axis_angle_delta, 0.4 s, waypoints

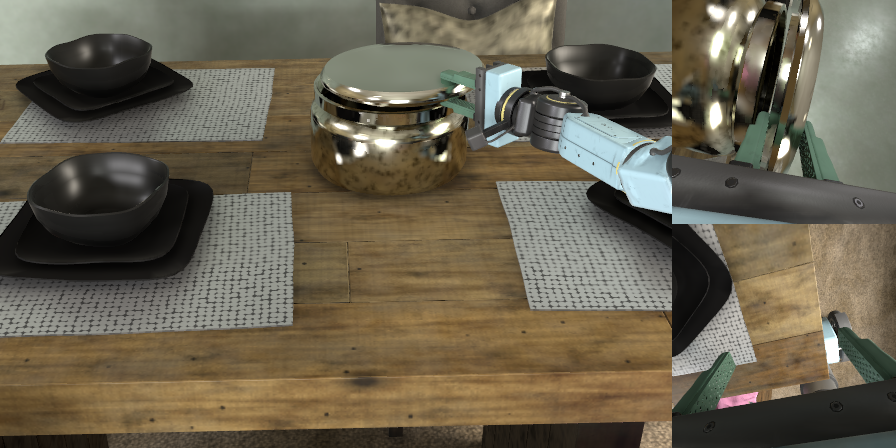R 418 58 215, 0 0 -100, 0 -100 0, 110. L 638 717 180, 79 61 -6, 5 4 100, 32. Camera -674 904 717, 86 -1 -51, -2 -100 -2

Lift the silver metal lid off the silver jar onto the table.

right position: 0.0 0.0 0.0
left position: -15.7 1.2 1.7; rotation: 0.60 -0.80 -0.01 4.9; gripper: 0.1
